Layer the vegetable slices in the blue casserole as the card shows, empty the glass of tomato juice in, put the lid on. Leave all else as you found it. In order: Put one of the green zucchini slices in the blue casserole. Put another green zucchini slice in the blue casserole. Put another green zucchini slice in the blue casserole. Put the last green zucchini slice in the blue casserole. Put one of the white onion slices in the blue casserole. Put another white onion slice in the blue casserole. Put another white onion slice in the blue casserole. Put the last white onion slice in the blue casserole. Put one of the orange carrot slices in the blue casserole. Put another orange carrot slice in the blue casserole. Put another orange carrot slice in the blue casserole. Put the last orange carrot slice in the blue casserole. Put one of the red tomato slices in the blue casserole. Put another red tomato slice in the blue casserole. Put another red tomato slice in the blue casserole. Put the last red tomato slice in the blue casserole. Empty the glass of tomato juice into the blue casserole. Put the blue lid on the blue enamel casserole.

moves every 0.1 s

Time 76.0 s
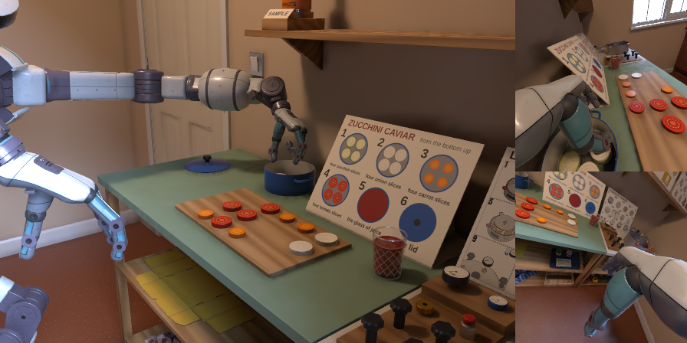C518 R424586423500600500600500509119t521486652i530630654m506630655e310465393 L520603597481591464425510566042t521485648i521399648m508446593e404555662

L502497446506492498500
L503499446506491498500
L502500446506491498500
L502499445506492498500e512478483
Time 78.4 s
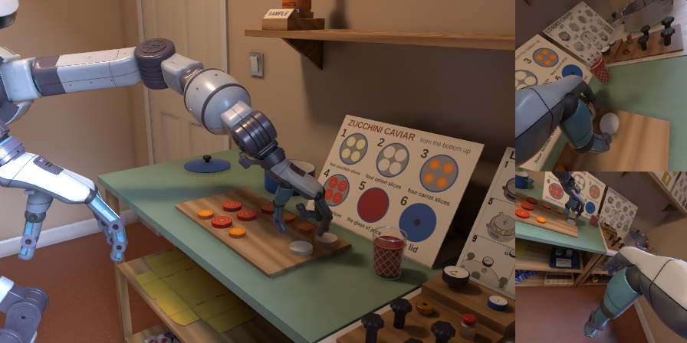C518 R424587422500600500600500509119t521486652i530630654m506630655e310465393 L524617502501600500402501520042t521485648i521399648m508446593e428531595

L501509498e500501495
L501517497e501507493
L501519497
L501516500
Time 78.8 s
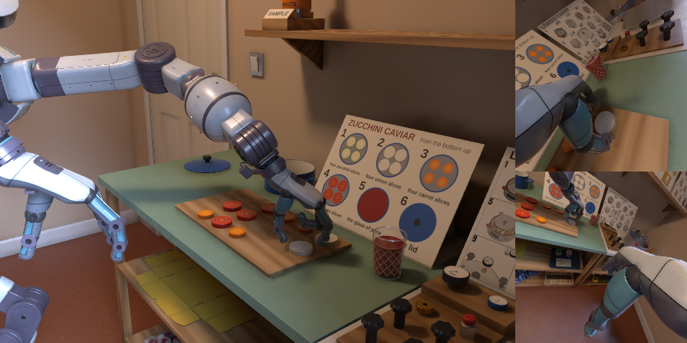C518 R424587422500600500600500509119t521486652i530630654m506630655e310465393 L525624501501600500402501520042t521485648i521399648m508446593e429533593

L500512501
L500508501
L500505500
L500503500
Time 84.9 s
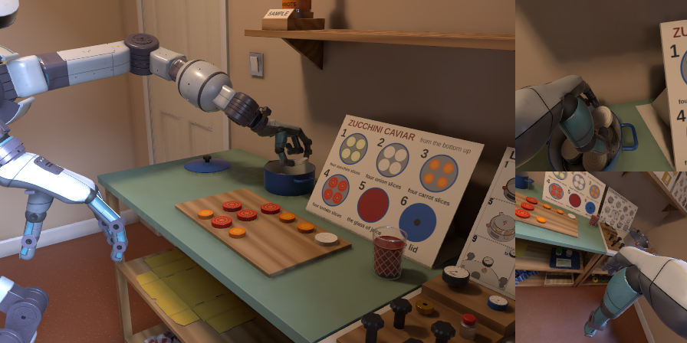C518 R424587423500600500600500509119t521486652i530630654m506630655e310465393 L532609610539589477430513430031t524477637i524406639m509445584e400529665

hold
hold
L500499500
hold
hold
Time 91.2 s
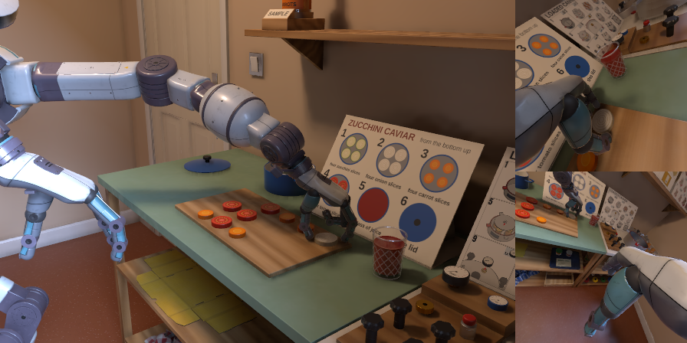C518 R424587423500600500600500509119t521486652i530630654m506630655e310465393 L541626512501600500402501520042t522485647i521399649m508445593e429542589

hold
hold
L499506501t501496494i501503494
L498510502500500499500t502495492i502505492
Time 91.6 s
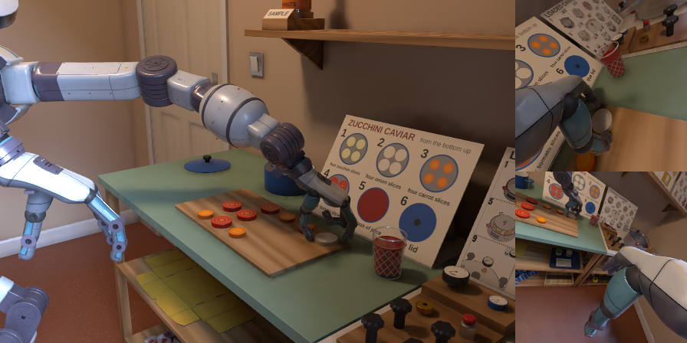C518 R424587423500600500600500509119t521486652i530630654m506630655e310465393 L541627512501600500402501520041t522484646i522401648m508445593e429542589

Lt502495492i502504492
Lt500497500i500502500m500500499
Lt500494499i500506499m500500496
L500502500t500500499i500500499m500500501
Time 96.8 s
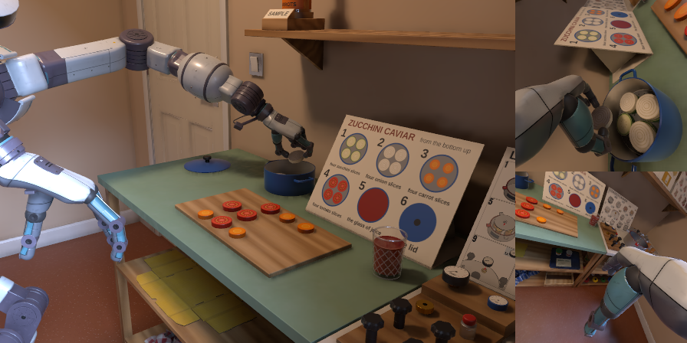C518 R424587423500600500600500509119t521486652i530630654m506630655e310465393 L531609624532589531415513551031t523477638i524406639m509446584e395526670

hold
L499510499
L499520498
L499529499
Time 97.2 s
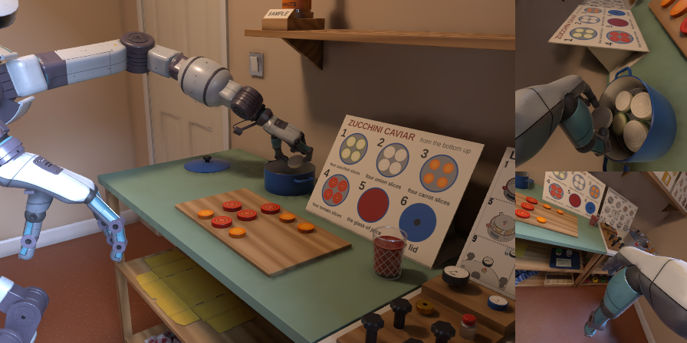C518 R424587422500600500600500509119t521486652i530630654m506630655e310465393 L531614624532589531415513551031t523477638i524406639m509446584e396528670

L500529500
L500524501e504512498
L501514502501501499500
L501506502
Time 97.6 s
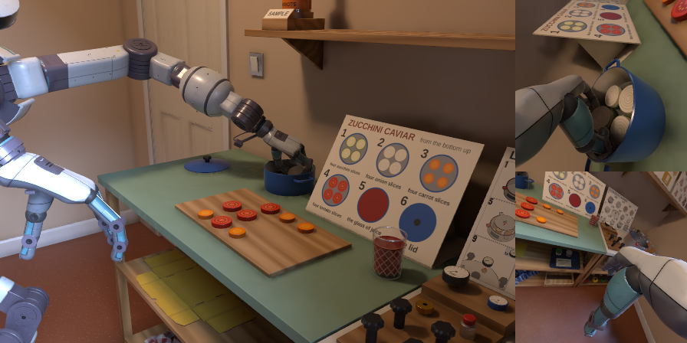C518 R424587423500600500600500509119t521486652i530630654m506630655e310465394 L531623624533589532415513552031t523477638i524406639m509446584e397534669

L500502501500500500500
L500500500
hold
hold
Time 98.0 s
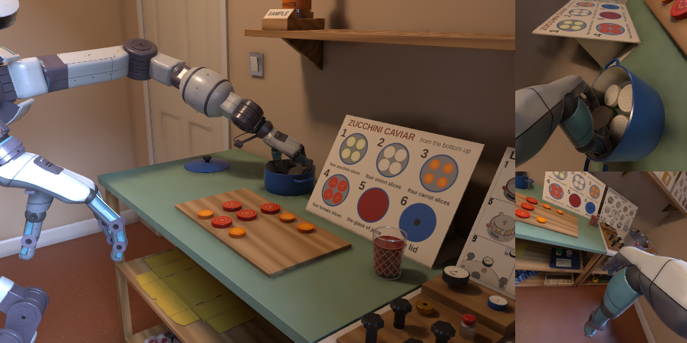C518 R424587423500600500600500509119t521486652i530630654m506630655e310465394 L531623624533589532415513551031t523477638i524406639m509446584e397534669

L500499500t500500502i499500502m500500502
L500498500t499503507i498496507m500500506
L500496500t499507509i498494509m500500507
L500495500t498506507m500500506
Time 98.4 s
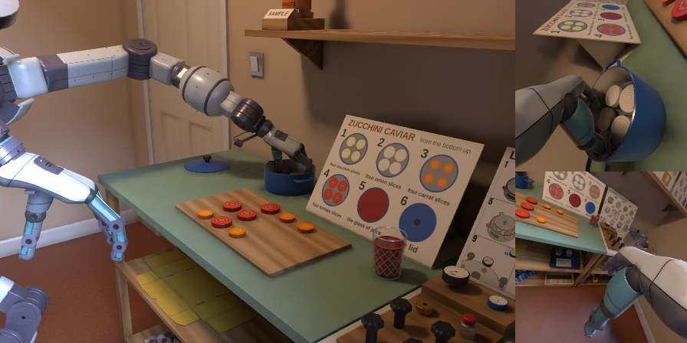C518 R424587423500600500600500509119t521486652i530630654m506630655e310465394 L531622624533589532415513551039t522482646i522401648m509446591e397534669

L500494500t498503503
L499492499
L499488498t501500500
L499484498t501501500
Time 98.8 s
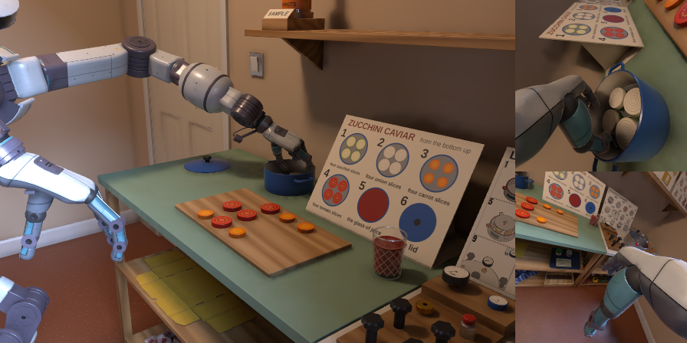C518 R424587423500600500600500509119t521486652i530630654m506630655e310465393 L531618624533589532415513551041t521484647i521400649m508446593e396532670

L498477498e497486501
L496472496499499500500e496482501
L488470486497496501500i500499500
L477473475495494503500
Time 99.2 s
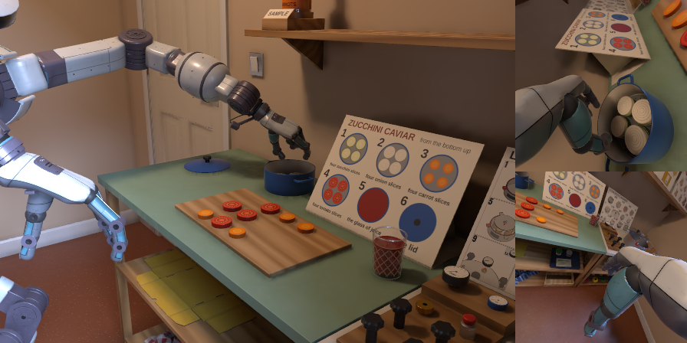C518 R424587423500600500600500509119t521486652i530630654m506630655e310465393 L527606620531590530413514548042t522484647i521400649m508446593e394526671

L469481466494493504500
L466491463494492504500e496492502
L464498460494491504500e498493500
L464499459494491504500e500496499
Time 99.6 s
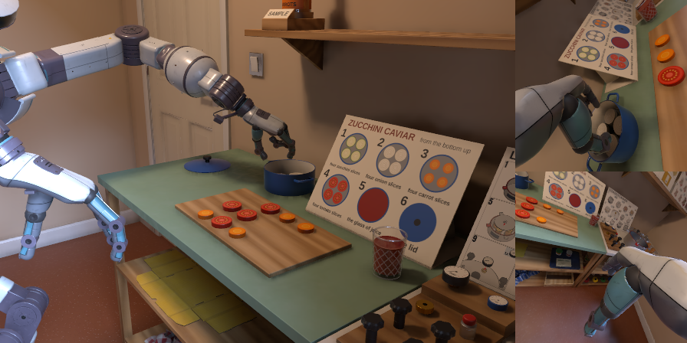C518 R424587423500600500600500509119t521486652i530630654m506630655e310465393 L512603604523594525408513536042t522485647i521399649m508446593e392522673

L464500460494492504500e502499498
L464500460494492504500e503499497
L464500460494492504500e505496494
L463500460494492504500e507497492
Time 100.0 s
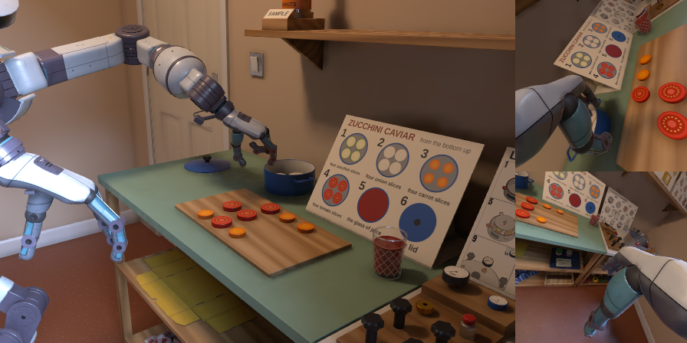C518 R424587423500600500600500509119t521486652i530630654m506630655e310465393 L496603587516597519403511523042t522485647i521399649m508446593e393522672

L464500460494492504500e509498490
L464501460493491504500e510498489
L464501460493491504500e511499488
L464502461494492504500e513499485
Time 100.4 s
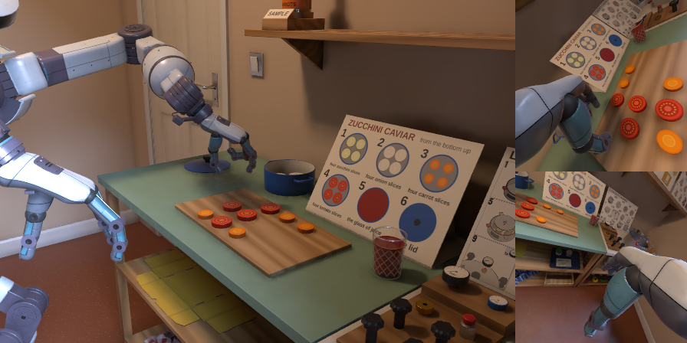C518 R424587423500600500600500509119t521486652i530630654m506630655e310465393 L480603570509599511401508510042t522485647i521399649m508446593e396521668

L464507461494492504500e515504484
L465514462494492504500e517508482
L470526468494492504500e517513483
L476533474495493504500
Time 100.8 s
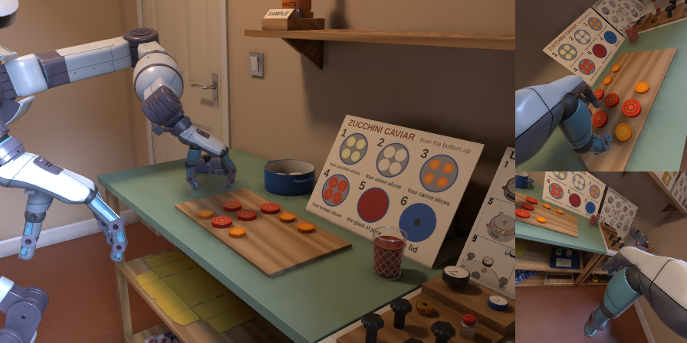C518 R424587422500600500600500509119t521486652i530630654m506630655e310465393 L466611555504600503400504497042t522485647i521399649m508446593e403524661

L485532484496495503500
L493525492
L498514498
L499507500
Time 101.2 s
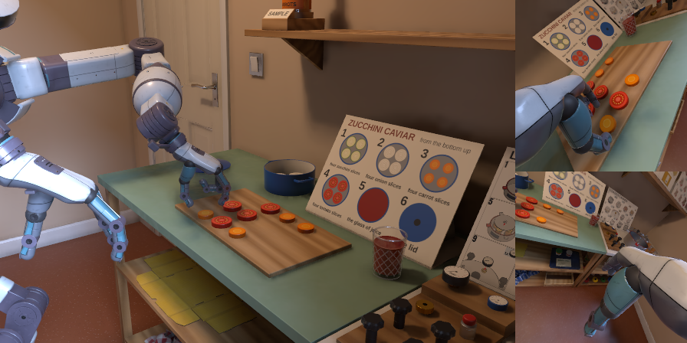C518 R424587423500600500600500509119t521486652i530630654m506630655e310465393 L463620552502600500400502494042t522485647i521399649m508446593e406532658

hold
hold
hold
L500507500t500498497i500502497e501501499
L499515500t502495492i502505492e503506496
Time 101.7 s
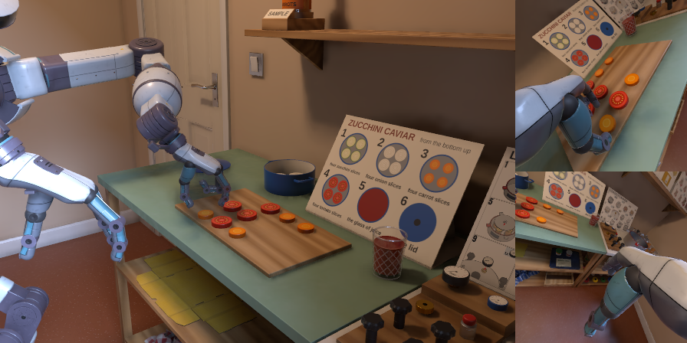C518 R424587423500600500600500509119t521486652i530630654m506630655e310465393 L463621552502600500400502494041t522484647i522400648m508446593e406532658

L499518500t502495492i502505492e502509499
L500517500t500498500i500502500e502511499
L501512500t500500499i500500499e502506498
L500509501t500500498i500500498
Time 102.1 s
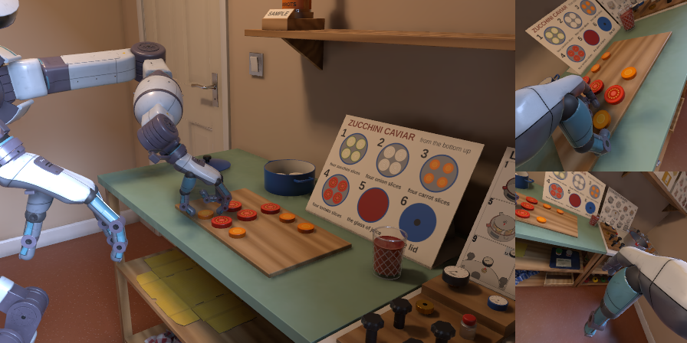C518 R424587423500600500600500509119t521486652i530630654m506630655e310465393 L463628552502600500400502494034t523480642i523404643m508446593e407536657

L500504501
Li500500499
L500502500
hold
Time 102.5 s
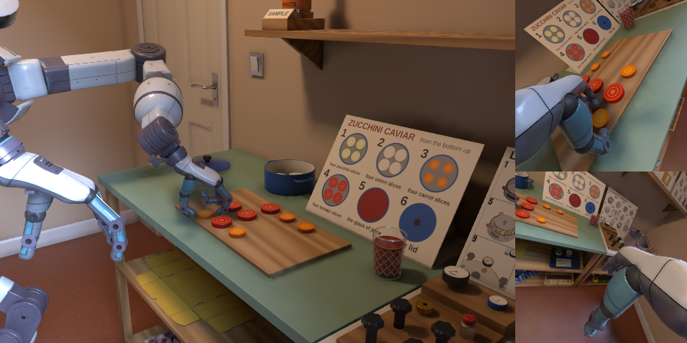C518 R424587423500600500600500509119t521486652i530630654m506630655e310465393 L463629552502600500400502494034t523479638i523405640m508446593e407536657

hold
L501504500t501499497i501502497
L501506500t501497497i500501499
L501506500t500497500i500503499m500500499
Lt501494500i501506499m500500496
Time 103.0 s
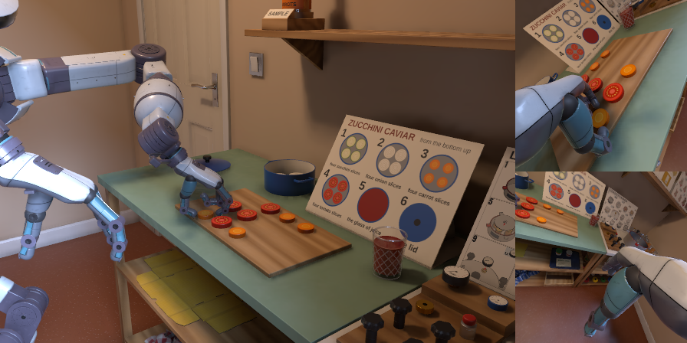C518 R424587423500600500600500509119t521486652i530630654m506630655e310465393 L463630552502600500400502494030t524477636i524407638m508446592e408537657

Lt501492499i501508498
Lt501492499i501507498m500500496
Lt501491496i501507496m500500496
Lt501495497i501504497m500500496
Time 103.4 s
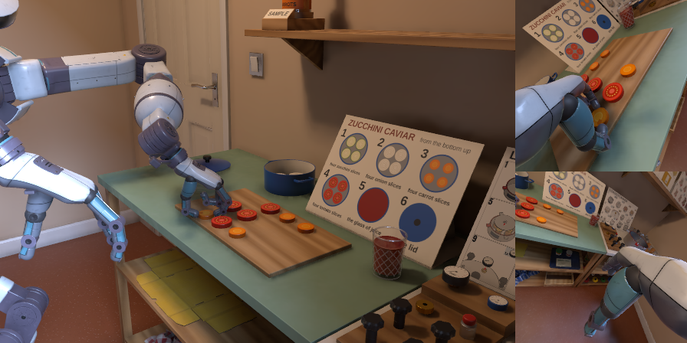C518 R424587423500600500600500509119t521486652i530630654m506630655e310465393 L463630552502600500400502494021t524471634i525414636m509446587e408537656

Lt500497498m500500496
Lt500501500i500499501m500500496
Li500500501m500499500
L500500500t500498500i500502500m500500502
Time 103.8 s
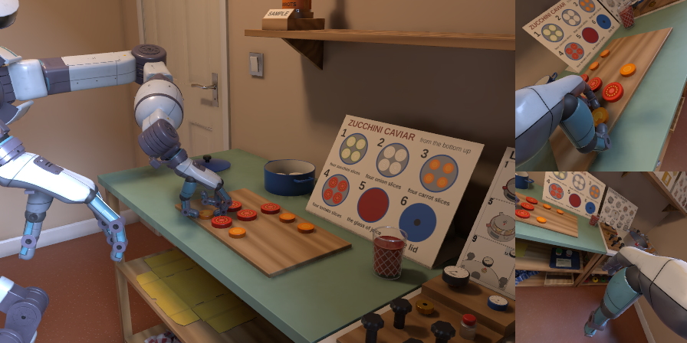C518 R424587423500600500600500509119t521486652i530630654m506630655e310465393 L463631552502600500400502494022t524471633i525413635m509445583e408538656

Lt500497499
L500500500
L500499500
L500497500m500500499
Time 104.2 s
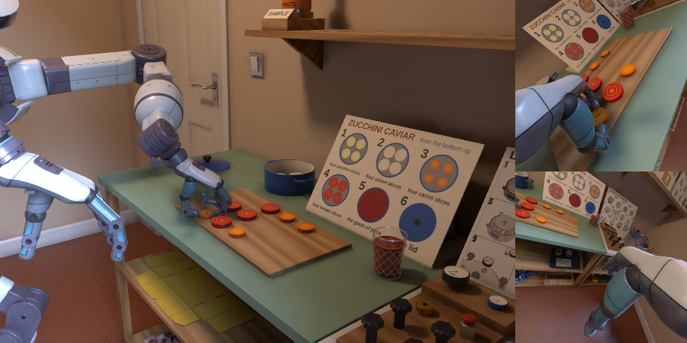C518 R424587423500600500600500509119t521486652i530630654m506630655e310465393 L463630552502600500400502494021t524471633i525413635m509446585e408538657

L500495500
L500491500
L500488500
L500486500e498490502
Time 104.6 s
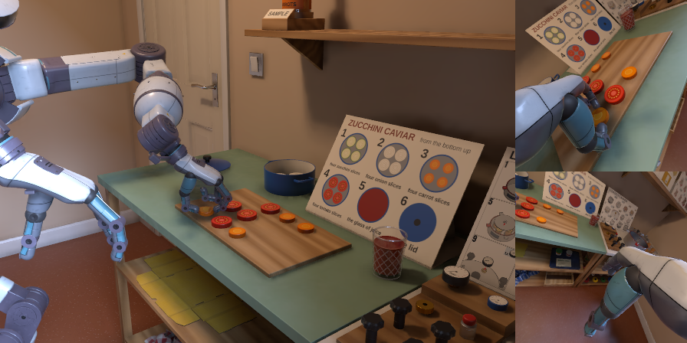C518 R424587423500600500600500509119t521486652i530630654m506630655e310465393 L463627552502600500400502494021t524470633i525413635m509446584e407536657

L501484501500499500500e498489501
L503479503500498500500e497486502
L506475507501496501500e497484501
L512470516502492501500e496482502
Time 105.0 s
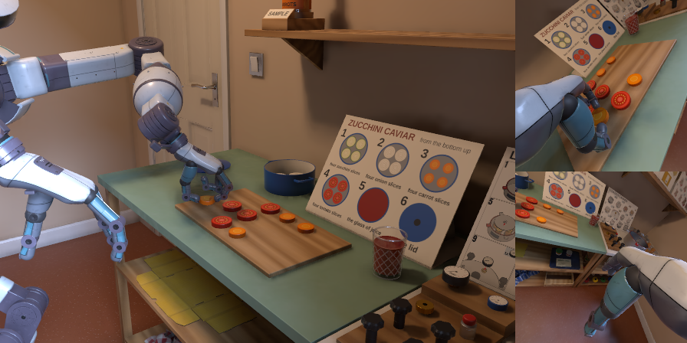C518 R424587423500600500600500509119t521486652i530630654m506630655e310465393 L464619553502600501400502491021t524470633i525413635m509446584e406530658

L519465525503487501500e494478503
L524467531503485501500e495481501
L527472534504484502500e496484501
L530481538504484502500e497487500
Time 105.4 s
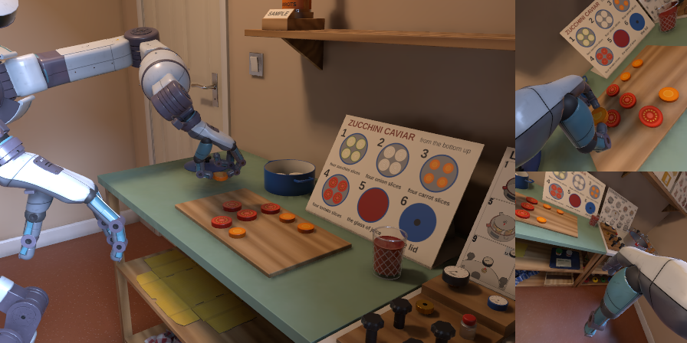C518 R424587423500600500600500509119t521486652i530630654m506630655e310465393 L474605566499600505404501471021t524470633i525413635m509446584e403523659

L532488540504484501500
L533494541504484501500
L533498542504484501500e503500496
L532501542504485501500e504501495
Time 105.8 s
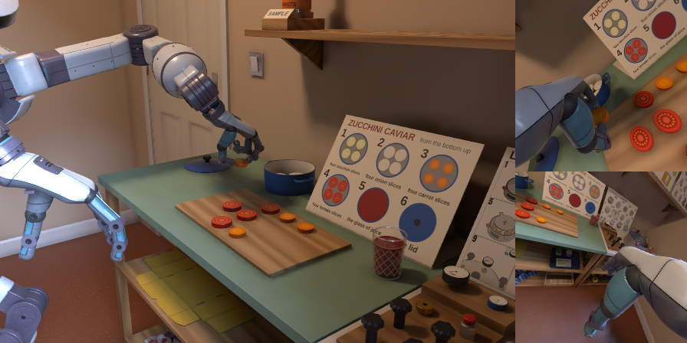C518 R424587423500600500600500509119t521486652i530630654m506630655e310465393 L487602583495600509414500450021t524470633i525413635m509446584e403521659

L533501542505485501500e505502494
L533501542505485501500e507502491
L533501541504485501500e508501489
L533501541504485500500
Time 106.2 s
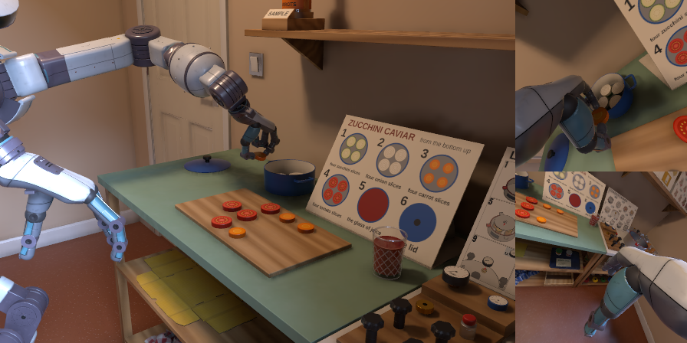C518 R424587423500600500600500509119t521486652i530630654m506630655e310465393 L501602601490599512427501432021t524470633i525413635m509446584e406522656

L532502542504485500500
L531508540504485501500
L528514536504486501500e515512480
L520518525504490500500
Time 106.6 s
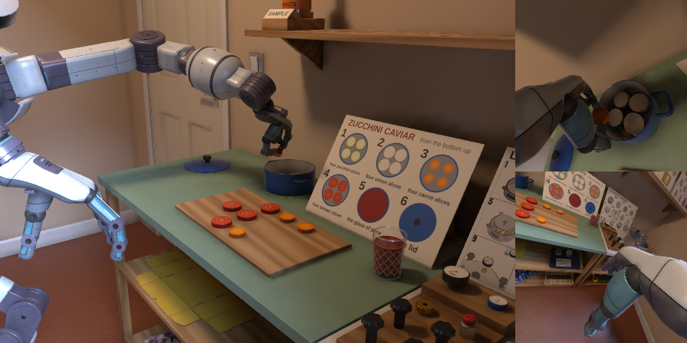C518 R424586423500600500600500509119t521486652i530630654m506630655e310465393 L512604616486598514442503419021t524470633i525413635m509446584e411526649

L511518513503494499500
L504513504
hold
L500502500
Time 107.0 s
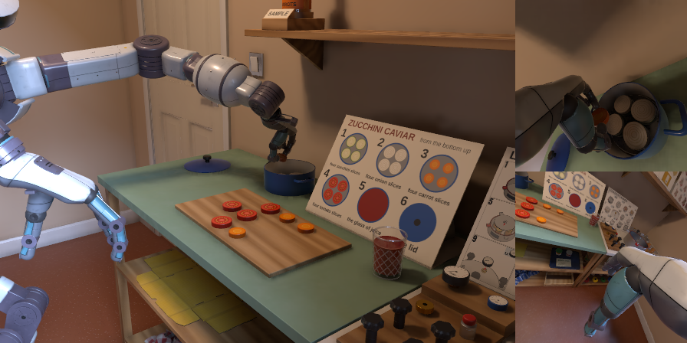C518 R424587423500600500600500509119t521486652i530630654m506630655e310465393 L517610621485598515448506415021t524470633i525413635m509446584e413530646

L500501500
hold
hold
L500509501
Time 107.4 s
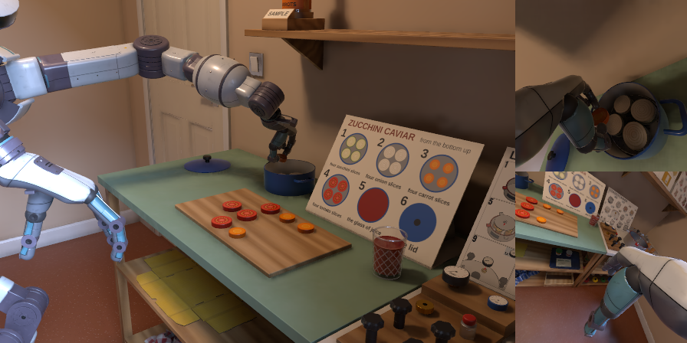C518 R424587423500600500600500509119t521486652i530630654m506630655e310465393 L517610621485598516448506415021t524470633i525413635m509446584e413530646

L500519501
L500527501e503511497
L501528502
L499522502
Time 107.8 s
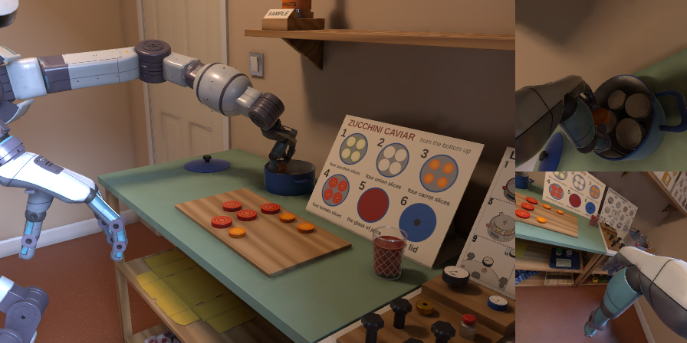C518 R424587423500600500600500509119t521486652i530630654m506630655e310465393 L517619622485598516448506415021t524470633i525413635m509446584e414534646

L498514502
L498505501
L499502500500499500500
L500500500
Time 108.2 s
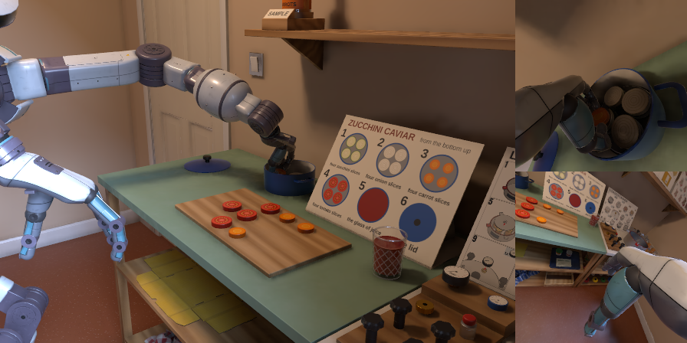C518 R424587423500600500600500509119t521486652i530630654m506630655e310465393 L516623622485598516448506415021t524470633i525413635m509446584e414537646

hold
hold
L500499500t500500502i500500501m500500502
L500497500t499505504i499495503m500500506
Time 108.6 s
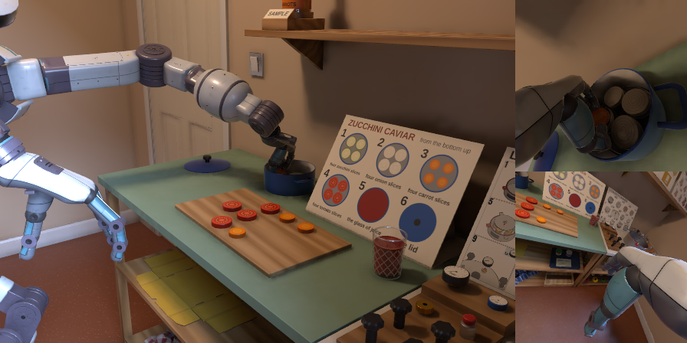C518 R424587423500600500600500509119t521486652i530630654m506630655e310465393 L516623622485598516449506414021t524471633i525413636m509446584e414537646

L500496500t499508505i499492504m500500508
L500495500t498508503i498493503
L500494499t499504502i499496502m500500503
L501492499t498502501
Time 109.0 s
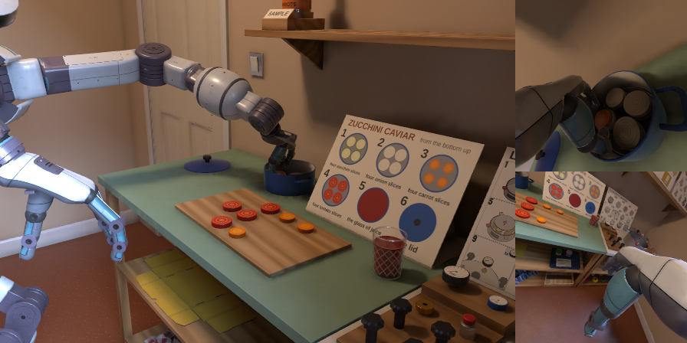C518 R425587423500600500600500509119t521486652i530630654m506630655e310465393 L517621622485598516449506414032t523478638i523405640m509446592e414536646

L501488499t497502500
L501483499t497502500
L500476498500501500500t499502500e497485502
L499471495500503500500t502500500e497481502
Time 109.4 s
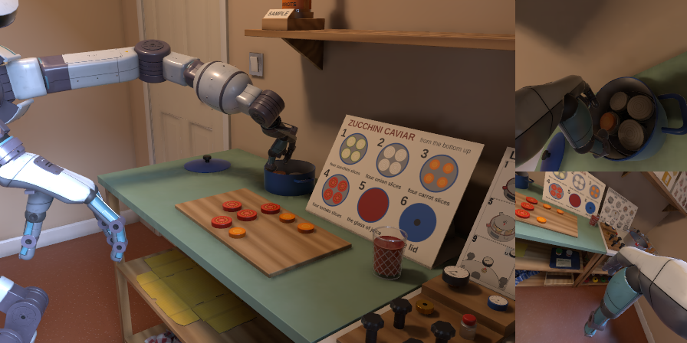C518 R424587422500600500600500509119t521486652i530630654m506630655e310465393 L517614622485598516448506415034t520480638i523404640m509446593e414532646

L494469481499508500500e493479506
L489471466497513500500e492481508
L485481454497517499500t501500500e494485506
L484492448497518499500e496492504
